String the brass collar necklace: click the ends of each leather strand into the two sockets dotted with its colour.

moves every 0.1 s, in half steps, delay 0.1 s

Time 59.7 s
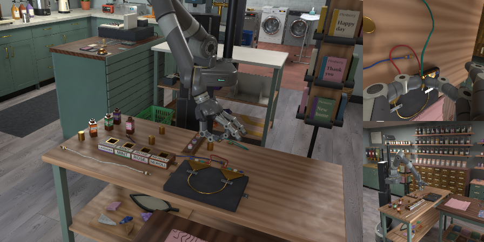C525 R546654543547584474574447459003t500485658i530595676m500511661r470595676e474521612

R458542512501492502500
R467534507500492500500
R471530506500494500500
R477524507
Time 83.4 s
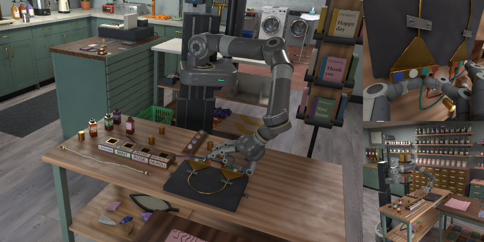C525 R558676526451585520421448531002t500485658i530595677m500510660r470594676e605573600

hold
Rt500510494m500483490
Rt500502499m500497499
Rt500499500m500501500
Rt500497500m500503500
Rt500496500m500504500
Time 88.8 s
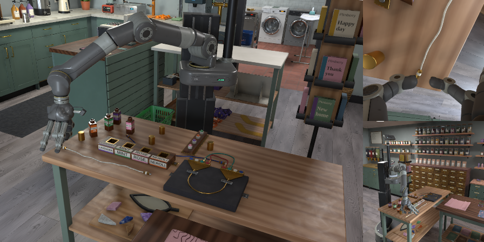C525 R378673560499599488490488401022t500476658i530622659m500521660r470624657e459556601

hold
hold
hold
hold
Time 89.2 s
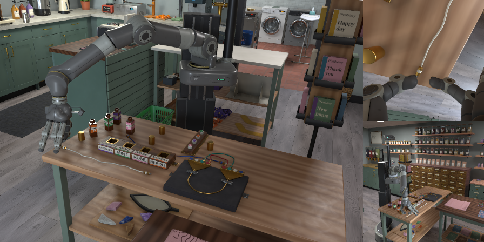C525 R377673560499599489491489401022t500476658i530622659m500521660r470624657e458557601

R501498498
hold
hold
R500502500500498500500t500499500m500501500
R504512505500492500500t500498500m500502500
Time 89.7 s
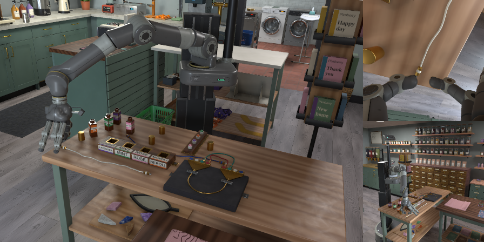C525 R378673560499599489491489401022t500476658i530622659m500521660r470624657e458557601

R507524510502486499500
R507536509502488499500
R502538501
R500530500
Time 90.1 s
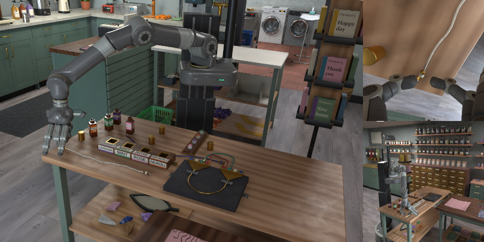C525 R379678561500599490499490401025t500475658i530622659m500523660r470624657e457559602

R500518500
R498506501
hold
R500500500
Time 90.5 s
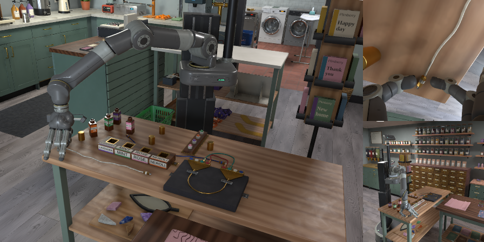C525 R378682561500599490499490401026t500474658i530622659m500523660r470624657e456562601

Rt500505500i500503497m500496500
Rt500506500m500495500
hold
Rt500504500i500503497m500495500
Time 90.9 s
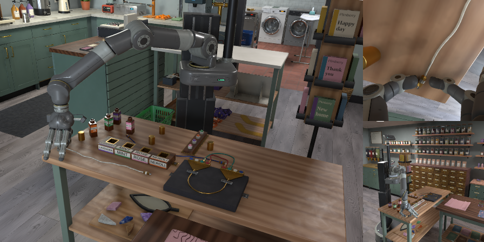C525 R378682561500599490499490401018t500478658i530622660m500520660r470624657e456562601

Rt500503500m500495500
Rt500503500m500495500
Rt500503500m500495500
Rt500504499m500495500
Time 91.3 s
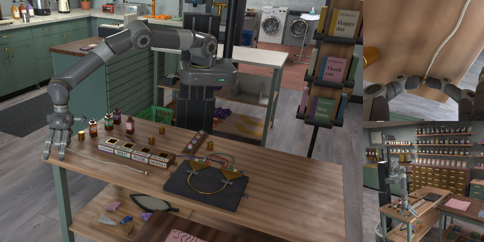C525 R378682561500599490499490401011t500481658i530621660m500515660r470624657e456562601

Rt500501499m500500501
Rt500502498i500502498m500496498r500498502
Ri500501499r500496504
R501492502t500503499m500494497r500494505
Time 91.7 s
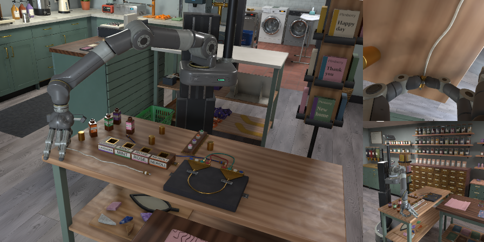C525 R378682561500599490499490401006t500483658i530621661m500513660r470624657e456562601

R501484502t500503499i500500499
R500474500t500504498i500500499m500494497
R502470499t500505498i500500499m500493497r500496503
R502466499i500502498m500492496r500495503
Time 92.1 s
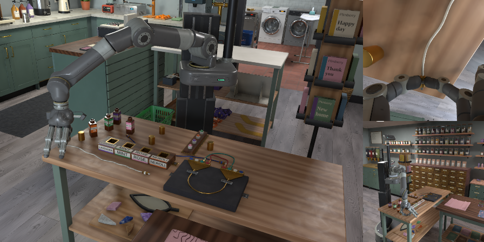C525 R378678561500599490499490401004t500484657i530615665m500511660r470618662e457560602

R500466500t500506497i500503497m500491495r500495504
R498478501i500504497m500490494r500496503
Rt500507497i500504497m500489494r500497502
R500500500t500507496m500488493r500497502
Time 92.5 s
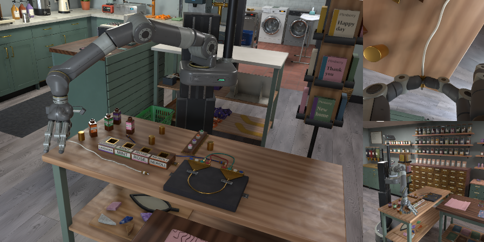C525 R378673561500599490499490401004t500484658i530614666m500511660r470613666e458556602

hold
Rt500508495i500501499m500487492r500498501
R502498499498500501500
R504496499496500499500t500509495i500500499m500485491r500497502
R507492502492500500500
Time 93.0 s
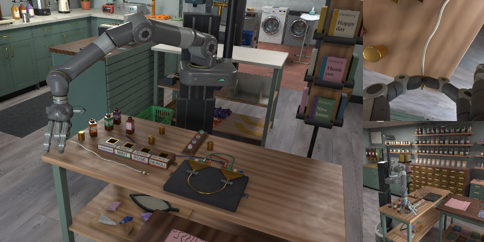C525 R379673561500599489499489401004t500484658i530613667m500511660r470609668e458555602

R507488502488500501500t500510494i500502499m500484490r500497502
R512486499485500500500
R514482498485500500500t500511494i500503498m500482489r500497501
R517478495483500499500
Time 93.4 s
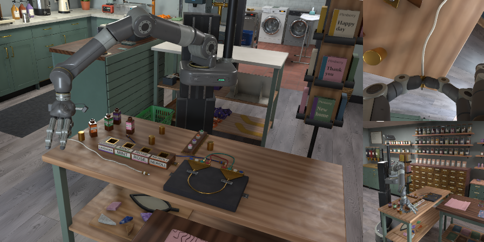C525 R381670561500598480499480402003t500484658i530613667m500511660r470606670e458549606

R523472492481500499500t500512493m500481488r500498501
R526464490481500499500
R530458487481500499500i500498501m500480487r500498502
R534454486482500501500t500513492m500479486r500497502
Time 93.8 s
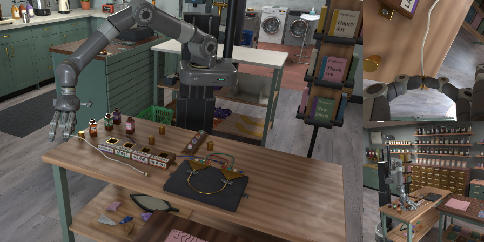C525 R386663559500594467499467406003t500484658i530613666m500511660r470604671e458539612

R539450483482498501500e519446530
R545442481485498498500t500514492i500496503m500478485r500497502
R550436478487500498500t500514491i500494504m500477484r500497501
R553430475
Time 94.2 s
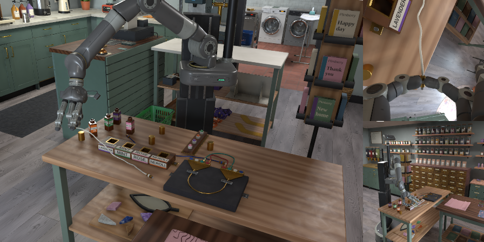C525 R395651554500589455499455411003t500485658i530610668m500511660r470601673e462528619

R557426473t500515491i500499501m500476483r500497501
R558422471t500515490i500498501m500475482r500498501
R558422471
R560420470t500516490i500499500m500474481r500498501
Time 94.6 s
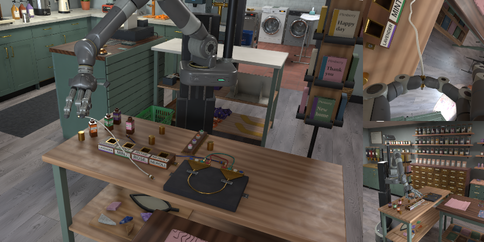C525 R407635548499588453499453412003t500485658i530606671m500511660r470598674e473515621

R562420470i500498501r500498501
R560420470i500496502r500498501
R558420471
R560420469
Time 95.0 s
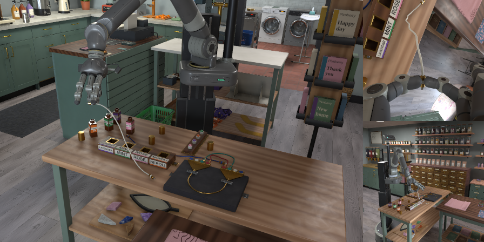C525 R420617542499588453499453412003t500485658i530603673m500511660r470596675e487504623

R560420469i500497502r500499501
R560422470
R560420470
R560420470i500500499r500499500
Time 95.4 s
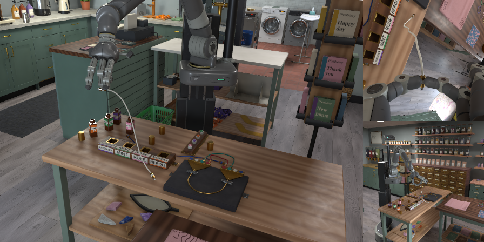C525 R434599535500588453499453412003t500485658i530599675m500511660r470595676e500497627

R560420470
R562424470
R563428472i500496501
R565432473
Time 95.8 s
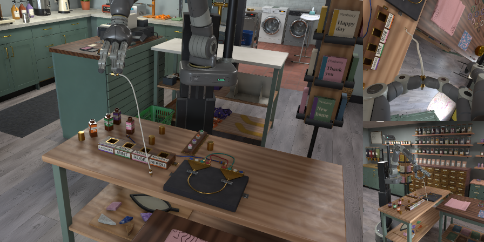C525 R447582529500588453499453412003t500485658i530599674m500511660r470594676e509492632

R570438474498500501500
R573444477
R575450479500500500500
R578458480
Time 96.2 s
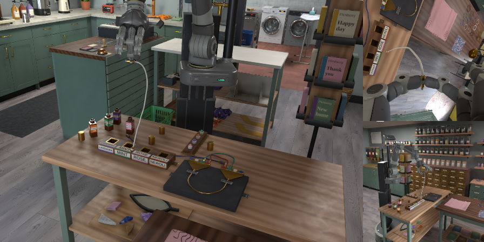C525 R463569524499588452499452412003t500485658i530595675m500511660r470594676e517489637

R582466481
R585474484499502498500
R588480488
R592486488500502500500
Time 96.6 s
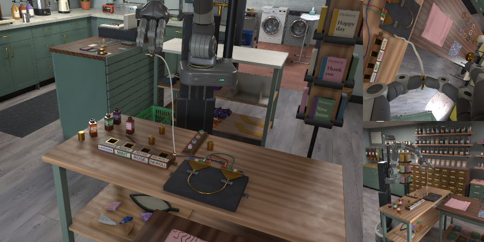C525 R481562520499588452498452412003t500485658i530595676m500511660r470594676e522488641

R595494490
R597500491500502500500
R600504492
R602508494500502500500
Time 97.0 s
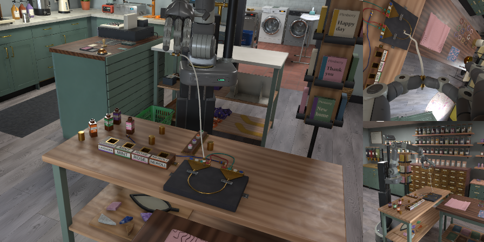C525 R502561518498588453496453412003t500485658i530595676m500511660r470594676e526487646

R604510493500502500500
R604512493501502498500
R602512494499502498500
R602512494500502500500
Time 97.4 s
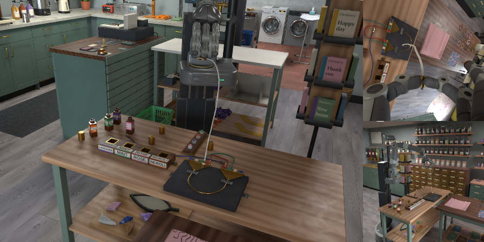C525 R525563517497588453495453412003t500485658i530595676m500511660r470594676e529486647

R605512495500502500500
R605512495500502500500
R602512494500502500500
R602512494499502498500
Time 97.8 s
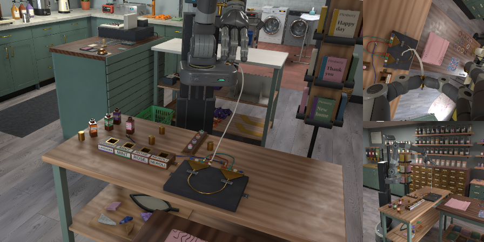C525 R548566516496588453493453412003t500485658i530595676m500511660r470594676e532487645

R602512494499502498500
R599514497
R593516499
R583520499
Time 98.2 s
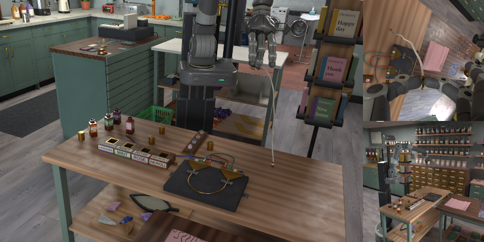C525 R570569515496588453491453412003t500485658i530595676m500511660r470594676e536488638

R571524501500496500500
R559530504500494500500
R548532507499492498500
R534538511499488498500
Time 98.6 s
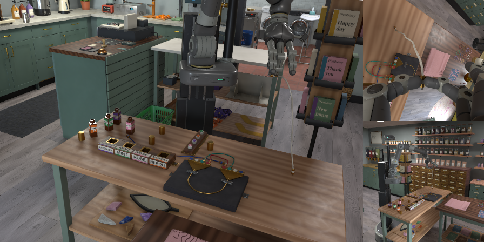C525 R585575515497588453494453412003t500485658i530595676m500511660r470594676e541490633

R522540510500488500500
R512526507500492500500
hold
hold
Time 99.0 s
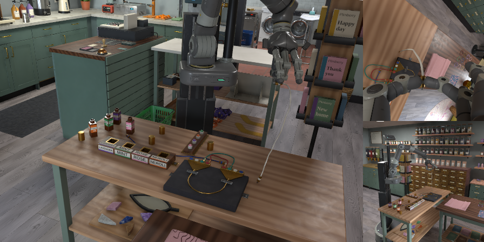C525 R590582517500588453500453412003t500485658i530595676m500511660r470594676e542491631

hold
hold
hold
R498500501
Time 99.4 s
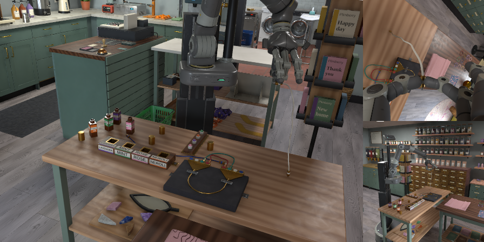C525 R589582517500588453500453412003t500485658i530595676m500511660r470594676e542491631

hold
hold
hold
R498524509500492500500
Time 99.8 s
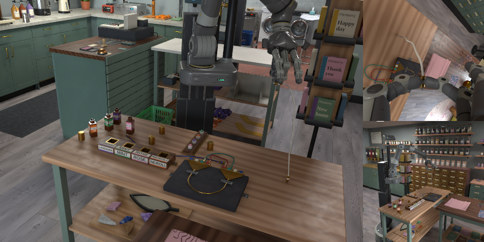C525 R589582517500588453500453412003t500485658i530595676m500511660r470594676e542491631

R494548516500484500500
R483560519500480500500i500499501m500473480
R471564523500476500500
R460568526500474500500
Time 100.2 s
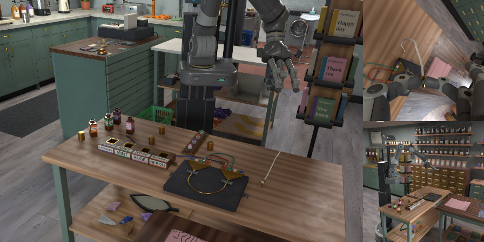C525 R587592521506588453511453412003t500485658i530595676m500511660r470594676e540490632

R449572527500472500500
R443574527499472498500
R441574527499472498500
R445566526502474499500
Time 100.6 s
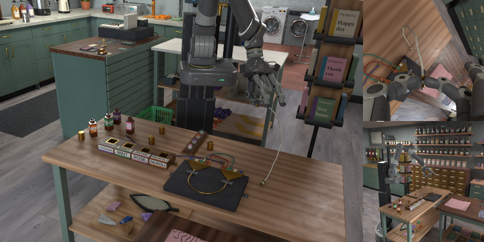C525 R576608526516588455529452417003t500485658i530594676m500511660r470594676e535490632

R450558522502476499500
R452558520500478500500e457512475
R446564522500476500500e450516469
R443570525502472499500e433522461
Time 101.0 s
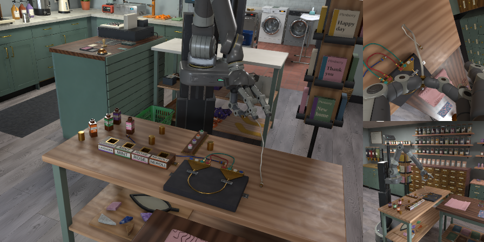C525 R566620531522588458542452423003t500485658i530594676m500511660r470594676e526491628

R439572526502472499500e417530457
R439574526500470500500
R439574528498470501500
R439572528500472500500
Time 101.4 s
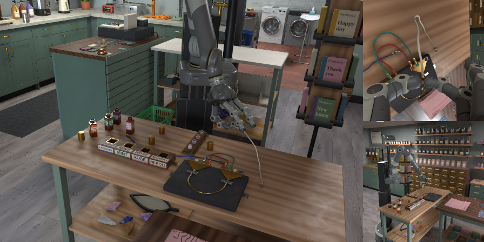C525 R552638537532588465560453435003t500485658i530594676m500511660r470594676e508498619

R443568525500474500500
R446566524500474500500
R450560522501476502500
R454552519501480502500
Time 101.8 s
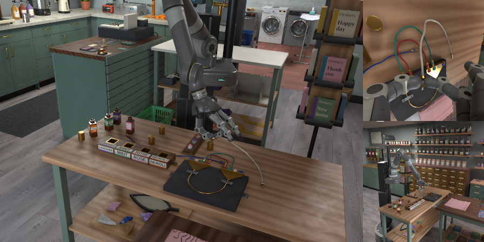C525 R540653543539588472571452449003t500485658i530594676m500511660r470594676e487510613

R461546517502484499500
R465542514502486499500
R470536513501486502500
R476528509499488502500
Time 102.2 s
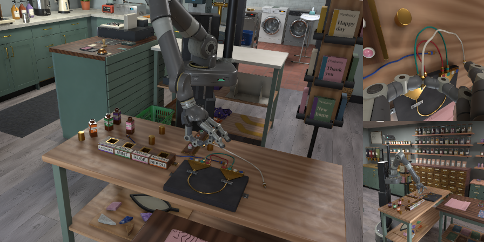C525 R531663546542588478578453458003t500485658i530594676m500511660r470594676e475520611

R482522509500492500500
R485518506502494499500
R489520499501496502500
R498522492501498502500
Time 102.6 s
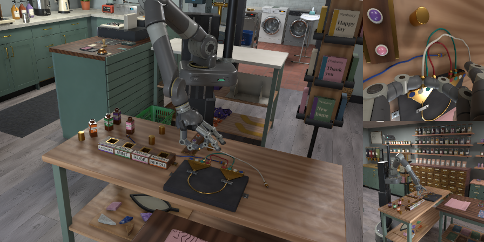C525 R527668548543588480580453463003t500485658i530594676m500511660r470594676e470525611

R505526488500498500500
R504530484
R504524486
R504514491
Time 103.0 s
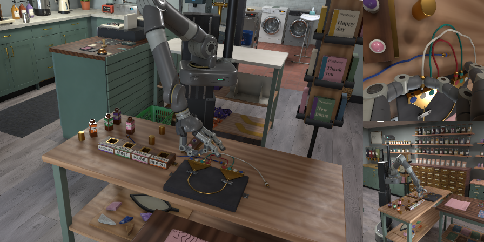C525 R528674545543588481581453464003t500485658i530594676m500511660r470594676e470530606

R503506495
hold
hold
hold
R499500498
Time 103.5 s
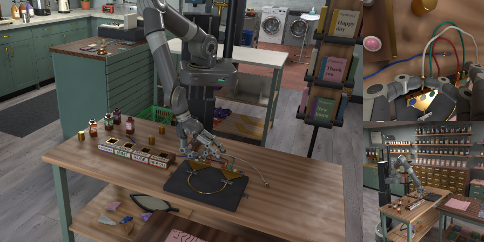C525 R528675544543588481581453464003t500485658i530594676m500511660r470594676e470532604

R496502495
R496502493
R497502490
R497500490
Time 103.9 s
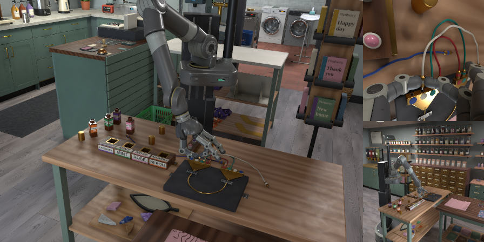C525 R528675543543588481581453464003t500485658i530594676m500511660r470594676e470532604

R495500491
R495500491
R495500489
R495500489
